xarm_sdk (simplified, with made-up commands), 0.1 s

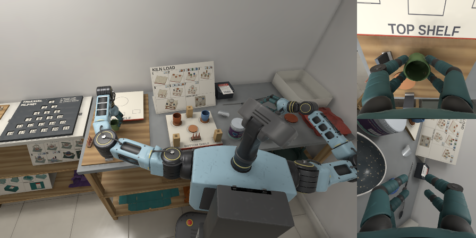R 563 -229 185, 57 65 -50, 33 37 87, 32, tips 18 -24 131, 19 24 131, -19 25 131, -19 -24 131. L 410 618 82, 0 0 -100, 26 -96 0, 31, tips 19 24 131, 19 -23 131, -19 -24 131, -19 26 131. Base. Camera -321 182 918, 70 6 -72, 11 -99 2
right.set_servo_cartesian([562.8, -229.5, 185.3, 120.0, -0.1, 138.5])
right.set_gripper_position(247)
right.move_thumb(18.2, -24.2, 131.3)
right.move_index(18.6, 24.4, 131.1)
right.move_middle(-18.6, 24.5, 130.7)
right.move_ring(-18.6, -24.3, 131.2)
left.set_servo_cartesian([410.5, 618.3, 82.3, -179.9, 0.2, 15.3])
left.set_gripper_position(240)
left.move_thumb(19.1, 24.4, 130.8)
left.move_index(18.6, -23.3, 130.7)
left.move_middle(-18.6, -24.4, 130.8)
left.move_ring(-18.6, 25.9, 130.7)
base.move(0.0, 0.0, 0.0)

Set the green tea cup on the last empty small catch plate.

right.set_servo_cartesian([562.8, -229.9, 185.1, 120.0, -0.1, 138.5])
right.set_gripper_position(244)
right.move_index(18.6, 24.4, 131.2)
right.move_middle(-18.6, 25.3, 130.9)
right.move_ring(-18.6, -24.4, 131.2)
left.set_servo_cartesian([410.2, 618.0, 91.3, -179.9, 0.3, 15.3])
left.set_gripper_position(125)
left.move_thumb(18.1, 17.9, 128.8)
left.move_index(18.6, -13.3, 127.7)
left.move_middle(-18.6, -13.9, 127.8)
left.move_ring(-18.6, 13.0, 127.7)
base.move(-0.1, 0.1, 0.0)
